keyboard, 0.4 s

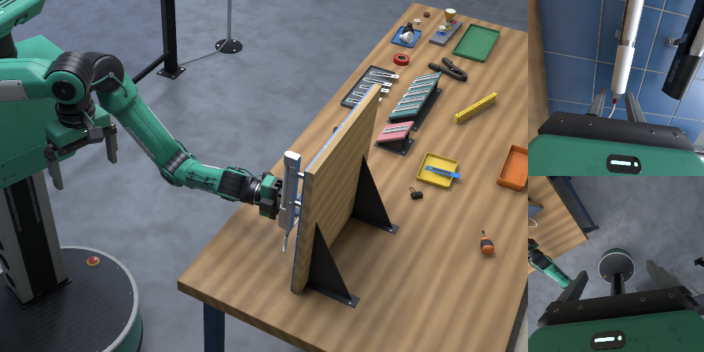R -306 841 974, 0 100 0, -72 0 -69, 110. L 165 1174 1236, 92 0 -39, -1 -100 0, 36. Base. Camera 1324, 3 65 76, 100 -5 0

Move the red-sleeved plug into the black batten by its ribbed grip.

L> d1 f1 x36
